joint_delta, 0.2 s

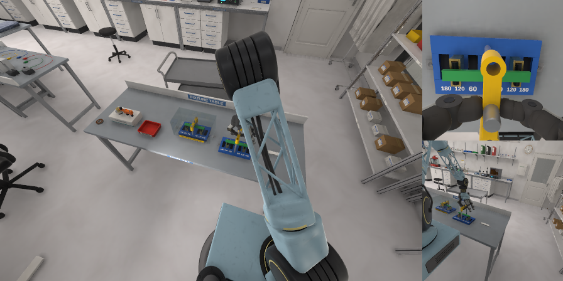R joints -45 46 -28 104 28 39 91, 664 248 161, 0 -6 -100, 1 -100 6, 12, tips 0 -20 158, 30 99 175, 0 14 160, -30 99 175. Torso joints 621. Base. Camera 10 227 963, 56 18 -81, 31 -95 0

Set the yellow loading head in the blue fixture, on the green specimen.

R499499500500500500500488t500512494i500500500m500480488r500500500 B500500500
